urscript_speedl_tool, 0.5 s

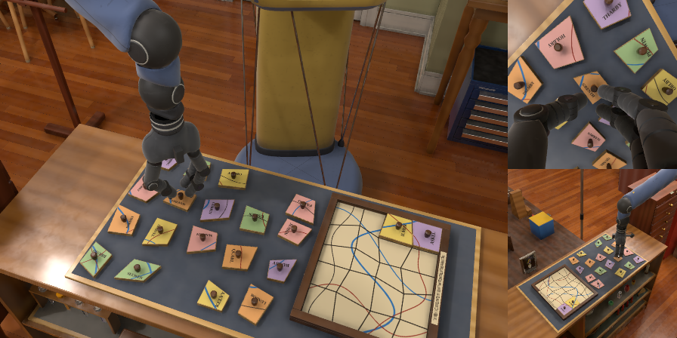R -157 781 663, 0 100 0, 89 0 45, 13, tips 0 -19 177, 15 17 178, -15 16 178. Base. Camera 1646, 0 74 68, 100 0 0

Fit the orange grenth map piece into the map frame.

speedl(in_tool([0.000, 0.002, 0.032, -0.01, 0.02, 0.00]), a=5)
rq_move(233)
set_thumb([0.000, 0.000, 0.000])
set_index([0.000, 0.000, 0.000])
set_middle([0.000, 0.000, 0.000])
set_base([0.000, 0.000, -0.002])
